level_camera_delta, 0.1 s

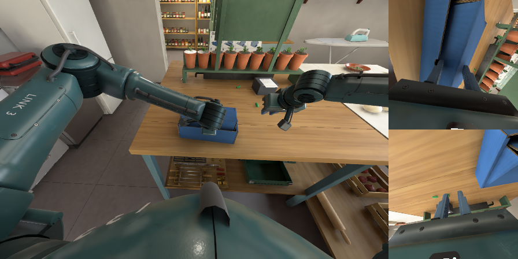R 294 326 414, 5 82 57, -100 0 9, 22. L 58 361 405, 7 70 71, 6 -72 70, 46. Base. Head 6 46. Camera 473, 0 72 70, 100 0 0

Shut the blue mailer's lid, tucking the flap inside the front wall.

R500500499500500500500 L500497496482499502499 B500500500
